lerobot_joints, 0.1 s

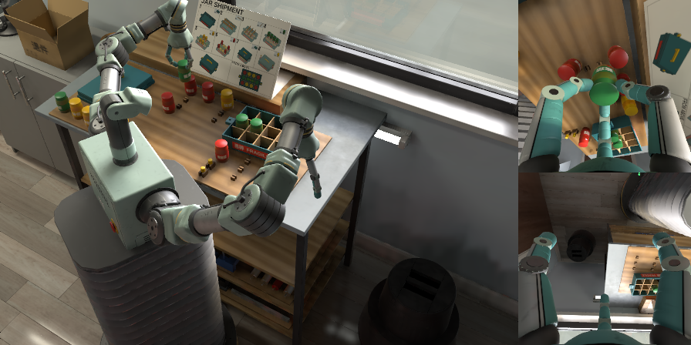R joints -23 132 55 96 -97 134 81, 377 -318 1274, 0 0 -100, 0 100 0, 142, tips 0 -82 147, 71 41 147, -71 41 147. L joints 106 69 -88 71 -142 137 -12, 461 572 1068, 0 1 -100, 79 61 1, 38, tips 0 26 146, 24 -14 146, -23 -13 146. Torso joints 356. Base. Camera -235 -1147 2340, 36 60 -72, 85 -53 -2
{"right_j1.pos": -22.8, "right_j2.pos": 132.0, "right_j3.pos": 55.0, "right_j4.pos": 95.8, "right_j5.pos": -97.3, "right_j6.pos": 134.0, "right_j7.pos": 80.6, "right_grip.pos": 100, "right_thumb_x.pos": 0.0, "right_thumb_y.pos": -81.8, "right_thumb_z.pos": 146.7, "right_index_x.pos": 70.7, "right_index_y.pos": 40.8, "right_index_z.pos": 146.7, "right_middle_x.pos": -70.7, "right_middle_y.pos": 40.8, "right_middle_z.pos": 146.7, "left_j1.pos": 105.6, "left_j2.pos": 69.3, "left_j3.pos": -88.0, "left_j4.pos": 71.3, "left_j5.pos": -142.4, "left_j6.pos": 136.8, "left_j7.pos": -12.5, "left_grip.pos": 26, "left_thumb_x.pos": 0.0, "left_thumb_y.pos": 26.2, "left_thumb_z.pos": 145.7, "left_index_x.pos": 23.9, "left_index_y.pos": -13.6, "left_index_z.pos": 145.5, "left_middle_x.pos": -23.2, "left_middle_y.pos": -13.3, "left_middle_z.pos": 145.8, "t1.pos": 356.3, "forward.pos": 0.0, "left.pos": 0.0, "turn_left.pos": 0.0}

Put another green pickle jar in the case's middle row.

{"right_j1.pos": -22.7, "right_j2.pos": 132.0, "right_j3.pos": 55.0, "right_j4.pos": 95.8, "right_j5.pos": -97.3, "right_j6.pos": 134.1, "right_j7.pos": 80.5, "right_grip.pos": 100, "right_thumb_x.pos": 0.0, "right_thumb_y.pos": -81.8, "right_thumb_z.pos": 146.7, "right_index_x.pos": 70.7, "right_index_y.pos": 40.8, "right_index_z.pos": 146.8, "right_middle_x.pos": -70.7, "right_middle_y.pos": 40.8, "right_middle_z.pos": 146.8, "left_j1.pos": 103.1, "left_j2.pos": 65.1, "left_j3.pos": -84.9, "left_j4.pos": 78.0, "left_j5.pos": -140.6, "left_j6.pos": 137.6, "left_j7.pos": -1.5, "left_grip.pos": 16, "left_thumb_x.pos": 0.0, "left_thumb_y.pos": 10.2, "left_thumb_z.pos": 139.7, "left_index_x.pos": 3.8, "left_index_y.pos": -2.5, "left_index_z.pos": 136.5, "left_middle_x.pos": -3.2, "left_middle_y.pos": -1.3, "left_middle_z.pos": 135.7, "t1.pos": 356.1, "forward.pos": 0.0, "left.pos": 0.0, "turn_left.pos": 0.0}
